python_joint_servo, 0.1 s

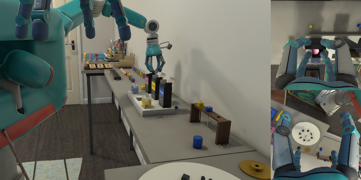R joints 104 56 -55 121 123 -102 5, 295 -140 324, 0 0 -100, 0 100 0, 126, tips 0 -73 123, 72 0 123, 0 72 123, -72 0 123. L joints -36 121 7 78 -53 59 -42, 365 672 145, 13 4 -99, 91 -40 11, 34, tips 0 24 123, 24 0 123, 0 -24 123, -24 0 123. Torso joints 469. Base. Camera 424 -423 321, -14 96 -25, 99 15 1
right.servo_j([1.812, 0.973, -0.959, 2.113, 2.150, -1.780, 0.084])
right.gripper.move(0.126)
right.move_thumb(0.000, -0.073, 0.123)
right.move_index(0.072, 0.000, 0.123)
right.move_middle(0.000, 0.072, 0.123)
right.move_ring(-0.072, 0.000, 0.123)
left.servo_j([-0.633, 2.109, 0.129, 1.369, -0.920, 1.034, -0.729])
left.gripper.move(0.034)
left.move_thumb(0.000, 0.024, 0.123)
left.move_index(0.024, 0.000, 0.123)
left.move_middle(0.000, -0.024, 0.123)
left.move_ring(-0.024, 0.000, 0.123)
torso.move(0.469)
base.move(0.000, 0.000, 0.000)

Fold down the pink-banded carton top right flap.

right.servo_j([1.810, 0.975, -0.958, 2.113, 2.149, -1.780, 0.081])
left.servo_j([-0.543, 2.160, 0.061, 1.448, -1.019, 1.037, -0.611])
left.move_thumb(0.000, 0.024, 0.124)
left.move_ring(-0.024, 0.000, 0.124)
